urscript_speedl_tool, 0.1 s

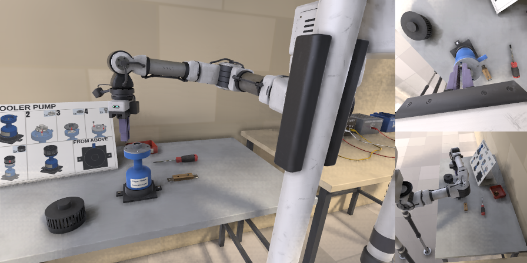R -222 231 646, -1 100 0, 2 0 100, 7. Base. Camera 441, 1 31 95, 100 -4 0

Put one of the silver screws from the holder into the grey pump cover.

speedl(in_tool([-0.004, 0.009, 0.030, 0.00, 0.00, -0.35]), a=5)
rq_move(244)
set_base([0.000, 0.000, 0.00])
